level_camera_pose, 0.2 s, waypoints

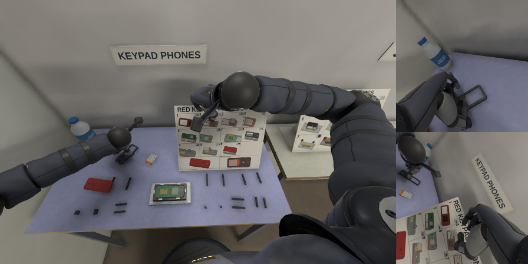R 21 345 382, 11 95 30, -67 -16 73, 9, tips 18 30 107, 18 65 108, 6 43 74, -10 40 66, -21 39 60. L -330 580 393, 4 100 8, 87 0 -49, 31, tips 16 -15 108, 16 -79 109, 6 -44 74, -10 -40 66, -22 -39 59. Base. Head -19 49. Camera 607, 0 75 66, 100 0 0
R505586346511595530433484573009t500500500i500500500m500500500r500500500l500500500 L417645348504600508587500451031t500500500i500500500m500500500r500500500l500500500 B500500500 E500500

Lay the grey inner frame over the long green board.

R517579354512591539428481567010i500501500 L417646348504600508587500451031
